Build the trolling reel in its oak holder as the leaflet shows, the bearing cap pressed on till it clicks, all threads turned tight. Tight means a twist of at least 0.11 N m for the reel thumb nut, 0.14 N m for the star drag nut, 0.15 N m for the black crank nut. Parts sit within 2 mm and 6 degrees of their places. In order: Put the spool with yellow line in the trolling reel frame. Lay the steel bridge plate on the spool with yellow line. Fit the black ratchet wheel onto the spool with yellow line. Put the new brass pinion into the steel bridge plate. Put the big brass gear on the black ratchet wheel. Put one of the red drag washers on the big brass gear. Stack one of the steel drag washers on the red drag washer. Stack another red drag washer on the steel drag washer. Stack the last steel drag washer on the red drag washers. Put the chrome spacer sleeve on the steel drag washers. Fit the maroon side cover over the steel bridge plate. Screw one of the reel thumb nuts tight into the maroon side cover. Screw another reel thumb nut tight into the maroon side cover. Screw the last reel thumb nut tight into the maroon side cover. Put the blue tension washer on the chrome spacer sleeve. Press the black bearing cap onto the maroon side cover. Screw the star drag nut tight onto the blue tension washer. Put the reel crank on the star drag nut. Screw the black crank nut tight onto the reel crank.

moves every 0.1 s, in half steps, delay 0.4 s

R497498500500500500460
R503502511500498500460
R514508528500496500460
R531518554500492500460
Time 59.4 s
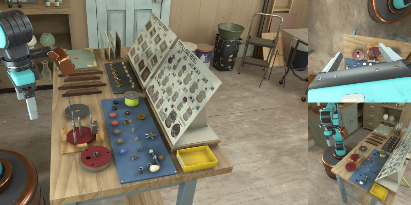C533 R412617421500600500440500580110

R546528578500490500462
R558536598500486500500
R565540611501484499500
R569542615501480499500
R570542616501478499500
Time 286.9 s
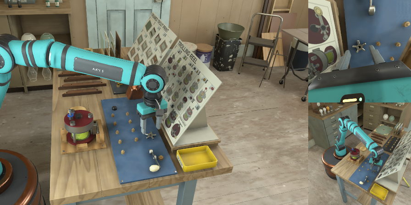C533 R504675473500600500414500449058

R497526500
R497522500
R497514500
hold
hold
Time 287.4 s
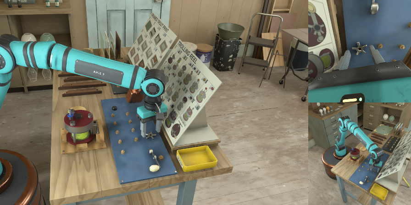C533 R504680473500600500415500448058

hold
R497496500500500500460
R497496500500500500460
R497496500500500500460
R497496500500500500490
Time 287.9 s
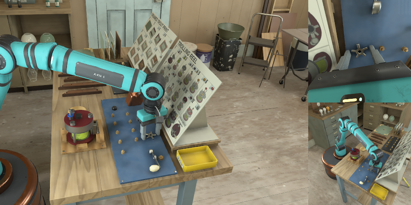C533 R504683473500600500415500447058

R497494500500500500490
R496478501500498500490
R492460500500496500500
R470436498501490499500
R445424496500482500500
R414416493500476500500
R393416491499474499500
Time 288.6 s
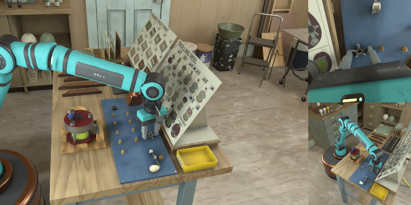C533 R504682473499600500415499447046

R380420490500474500500
R374424490500474500500
R371430490500474500500
R370434488499474501500
R366438487499474501500
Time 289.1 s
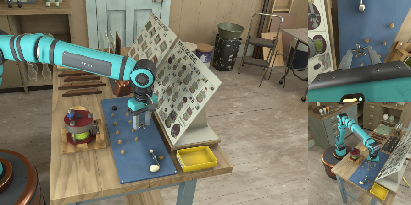C533 R492668472500600500422500437046

R364440488500474503500
R363446489501474501500
R361450488500474500500
R364460488500474500500
R370470488499476501500
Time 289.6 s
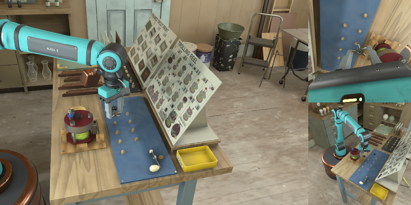C533 R466654469501600500436500423046

R393484491499480501500
R419496493499484501500
R455502497
hold
hold
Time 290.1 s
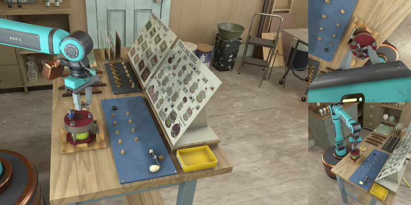C533 R438645467501600500452501412046

R497496500
hold
hold
R496506499
R496514499
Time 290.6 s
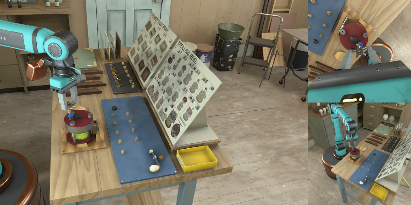C533 R428645466500600500458500409046

R494520500
R494518500
R496520501
R497524500
R497526500
R497526500
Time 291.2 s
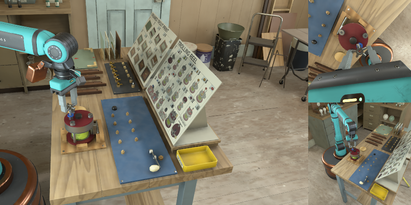C533 R427647465500600500458500409046

hold
R497506500
hold
hold
R496500501500546500500
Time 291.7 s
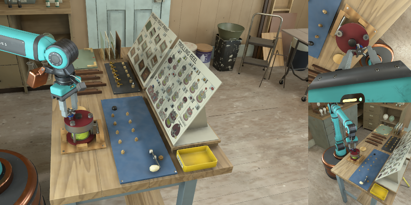C533 R427653465500600500458500409046

R496500501500592500500
R497500500500632500500
R497500500500642500500
R497500500501644499500
R497500500501644499500
R497500500501644499500
